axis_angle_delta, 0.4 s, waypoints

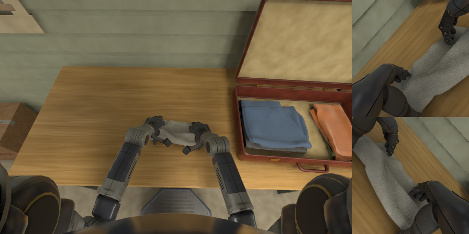R 406 -88 818, 4 0 -100, 95 31 4, 85, tips 15 -3 124, 21 97 125, 4 97 125, -13 97 122, -27 96 106. L 435 92 821, 5 0 -100, -95 30 -5, 96, tips 15 9 124, 21 -101 126, 4 -103 125, -13 -102 122, -28 -101 104. Base. Head 1 60. Camera 99 1 1560, 50 1 -87, 2 -100 0

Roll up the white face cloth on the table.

right position: -0.2 0.0 0.0; gripper: 7.7; thumb: 0.0 0.4 0.0; index: 0.0 -0.3 0.0; middle: 0.0 -0.3 0.0; ring: 0.0 -0.5 0.0; little: -0.1 -0.3 0.1
left position: -0.3 0.0 -0.1; gripper: 8.6; thumb: 0.0 -0.6 0.1; index: 0.0 0.3 0.0; middle: 0.0 0.2 0.0; ring: 0.0 0.6 0.0; little: 0.0 0.4 0.2
base: 0.0 0.0 0.0
head: 0.1 -0.1
